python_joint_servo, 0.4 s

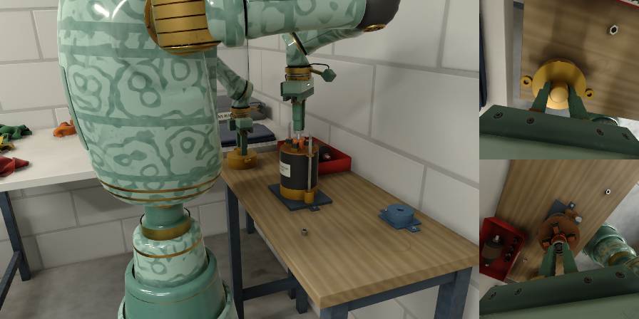R joints 98 12 -105 107 -118 90 -66, 374 -4 986, 1 -1 -100, -73 -69 0, 14. L joints 78 64 -116 121 79 -71 85, 314 297 834, -1 0 -100, -3 -100 0, 34. Torso joints 378. Base. Camera -77 -857 1243, 29 89 -34, 94 -33 -4
right.servo_j([1.718, 0.215, -1.837, 1.862, -2.064, 1.579, -1.153])
right.gripper.move(0.014)
left.servo_j([1.354, 1.124, -2.021, 2.115, 1.378, -1.237, 1.481])
left.gripper.move(0.034)
torso.move(0.378)
base.move(0.000, 0.000, 0.000)

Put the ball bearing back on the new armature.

right.servo_j([1.674, 0.207, -1.869, 1.844, -2.098, 1.543, -1.137])
left.servo_j([1.357, 1.125, -2.021, 2.118, 1.381, -1.239, 1.481])
left.gripper.move(0.023)
